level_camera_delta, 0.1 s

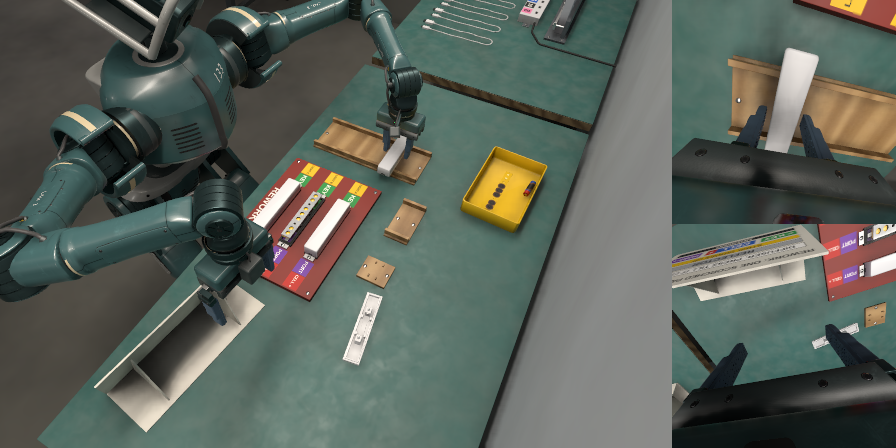R -156 688 394, 0 100 0, 56 0 83, 110. L 150 881 918, 0 100 1, -87 -1 49, 48. Base. Camera 1682, -1 79 61, 100 1 0

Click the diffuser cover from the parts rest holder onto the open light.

L500502500
